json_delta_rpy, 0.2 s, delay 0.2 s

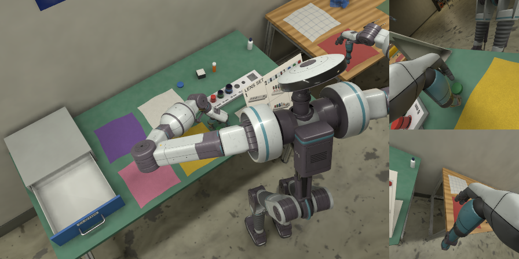R 518 -502 282, 0 0 -100, 99 -15 0, 119, tips 21 -14 152, 30 130 154, 6 130 155. L 412 242 29, 1 0 -100, 29 96 0, 33, tips 21 -21 153, 22 -96 155, 9 -54 93. Base. Camera -620 606 1742, 52 -11 -85, -28 -96 -5

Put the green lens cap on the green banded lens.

{"left": {"position": {"x": -0.6, "y": -0.1, "z": -1.9}}}
